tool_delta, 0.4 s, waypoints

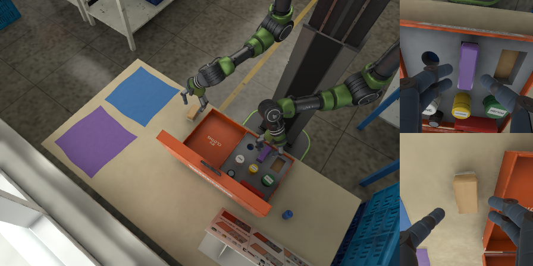R -20 1080 703, -10 98 -18, 87 0 -49, 61, tips 0 -39 145, 12 38 146, -12 38 147. L 298 1088 479, -12 99 -8, 81 5 -59, 38, tips 0 28 145, 12 -27 147, -12 -27 147. Base. Camera 1964, 1 89 46, 100 -1 0

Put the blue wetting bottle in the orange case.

R500500500500500500501t500501500i500500500m500500500 L471555465500504516506t500504500i500496500m500496500 B500500500
